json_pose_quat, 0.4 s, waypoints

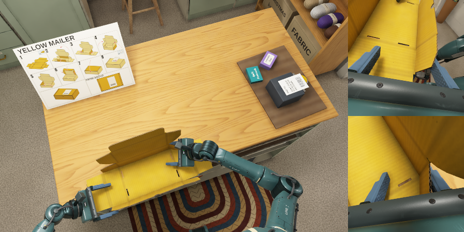R 484 -97 24, 34 63 -70, 94 -31 17, 70. L 384 175 39, 3 -87 -50, -100 -4 1, 98. Base. Camera 204 -23 1139, 36 -12 -92, -32 -95 0
{"right": {"position": [0.484, -0.097, 0.024], "rotation": [0.160, -0.726, -0.566, -0.355], "gripper": 0.070}, "left": {"position": [0.384, 0.175, 0.039], "rotation": [0.350, 0.626, -0.599, 0.358], "gripper": 0.098}, "base": [0.000, 0.000, 0.000]}

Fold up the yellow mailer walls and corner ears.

{"right": {"position": [0.481, -0.096, 0.003], "rotation": [0.145, -0.727, -0.576, -0.344]}, "left": {"position": [0.422, 0.136, 0.037], "rotation": [0.348, 0.627, -0.599, 0.356]}}
